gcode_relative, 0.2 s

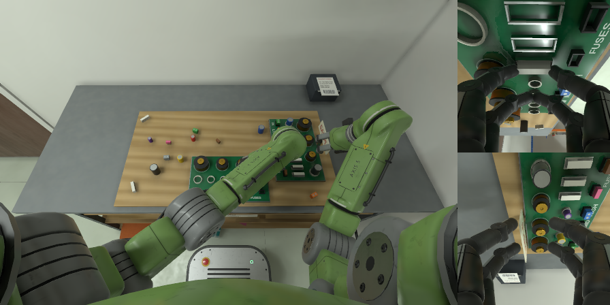R 468 -341 144, 34 0 -94, -1 100 0, 37, tips 18 -27 146, 18 26 146, -18 26 147, -18 -26 147. L 397 -50 48, 0 44 -90, -100 1 1, 34, tips 18 25 147, 18 -26 147, -18 -8 142, -18 7 142. Base. Head 0 60. Camera 99 -2 744, 50 0 -87, 0 -100 0

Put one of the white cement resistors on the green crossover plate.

T2 G91 G1 X-0.1 Y0.2 Z-2.1 A0.0 B0.0 C0.0 S19.9
T2 M100 (middle) 0.0 -0.3 1.0
T2 M100 (ring) 0.0 0.2 1.1
